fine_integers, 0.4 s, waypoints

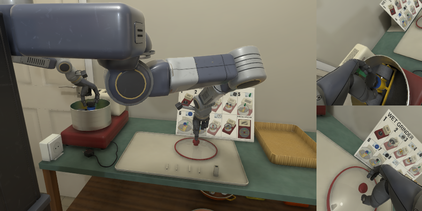R 553 -388 88, 0 0 -100, 100 1 0, 51, tips 15 14 124, 23 80 125, 6 80 125, -10 40 66, -22 39 60. L 572 163 206, 0 0 -100, -92 38 0, 53, tips 15 -12 124, 24 -81 126, 7 -81 126, -10 -40 66, -21 -39 60. Base. Camera -365 -366 542, 93 17 -32, 18 -98 1
55268,-38804,8791,-22091,-22289,-23,5083,1460,1395,12398,2326,7976,12518,645,7981,12476,-984,4028,6583,-2153,3942,5959,57230,16298,20612,17448,-26120,7,5340,1508,-1247,12415,2393,-8093,12551,653,-8081,12568,-1014,-4009,6634,-2127,-3918,5954,0,0,0

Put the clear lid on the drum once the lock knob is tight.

55272,-38759,8849,-22092,-22290,-30,5081,1465,1392,12399,2323,7988,12517,641,7988,12471,-989,4023,6587,-2148,3951,5934,57314,16288,20618,24664,-19405,-9,5346,1506,-1268,12415,2391,-8125,12479,650,-8063,12565,-1017,-4008,6634,-2090,-3925,5975,-5,-3,2
